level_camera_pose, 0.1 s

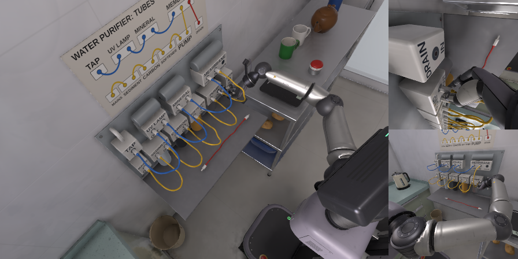R 18 787 667, -99 0 -11, 1 99 -13, 3, tips 12 27 104, 13 49 106, 6 37 53, -8 35 48. Base. Camera 1786, -13 85 51, 99 15 0
R504697417401500489501599487003t500500500i500500500m500500500r500500500 B500500500

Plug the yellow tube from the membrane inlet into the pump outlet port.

R504697417401500489501599488000t502515495i503482492m500501499
